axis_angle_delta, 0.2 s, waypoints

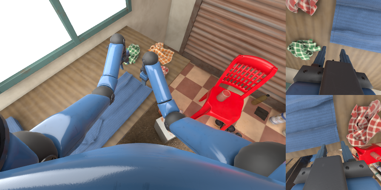R 563 -3 942, 13 5 -99, 79 -61 7, 49. L 690 158 942, 14 -1 -99, -79 60 -12, 47. Base. Camera 95 3 1614, 47 2 -88, 4 -100 0

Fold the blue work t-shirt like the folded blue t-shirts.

right position: 0.0 0.0 -4.4
left position: 0.0 0.0 -4.4; rotation: -0.71 -0.70 0.05 0.1
base: 0.0 0.0 0.0
